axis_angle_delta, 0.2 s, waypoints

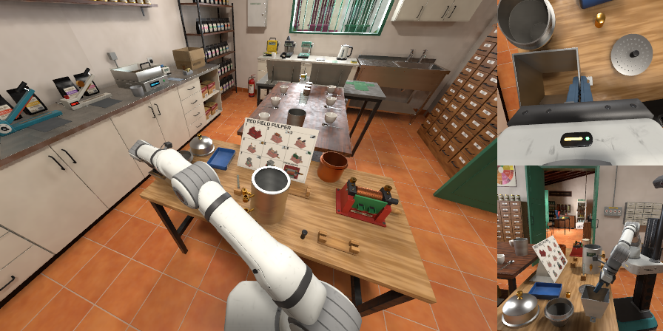R 609 537 123, 38 -17 -91, -42 -91 0, 3. Base. Camera 8 153 719, 75 2 -66, 2 -100 0

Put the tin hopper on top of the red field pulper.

position: 0.1 -2.1 1.1; rotation: 0.47 -0.23 -0.85 7.7; gripper: 0.0
base: 0.0 0.0 0.0
